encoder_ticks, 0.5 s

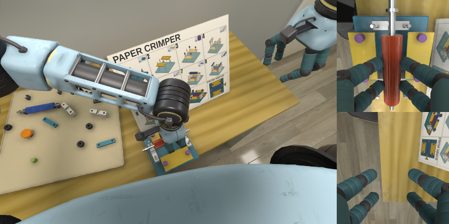R joints 100 91 -76 131 106 -109 28, 323 -343 306, 0 0 -100, 97 24 0, 40, tips 19 -28 131, 19 28 131, -19 28 131, -19 -28 132. L joints 94 3 -107 115 -93 74 124, 268 -55 116, 1 2 -100, 98 21 1, 19, tips 19 16 131, 19 -19 131, -19 -19 131, -19 16 131. Torso joints 766. Base. Head -13 63. Camera 115 -17 605, 44 -10 -89, -22 -98 0
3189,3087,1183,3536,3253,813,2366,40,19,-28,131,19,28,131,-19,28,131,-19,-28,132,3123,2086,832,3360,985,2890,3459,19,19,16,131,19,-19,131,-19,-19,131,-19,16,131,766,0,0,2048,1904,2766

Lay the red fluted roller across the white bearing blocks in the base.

3192,3086,1186,3533,3258,809,2366,40,19,-28,131,19,28,131,-19,28,131,-19,-28,132,3083,2069,778,3333,933,2844,3472,4,19,2,125,19,1,123,-19,0,123,-19,-3,123,762,0,0,2048,1904,2766
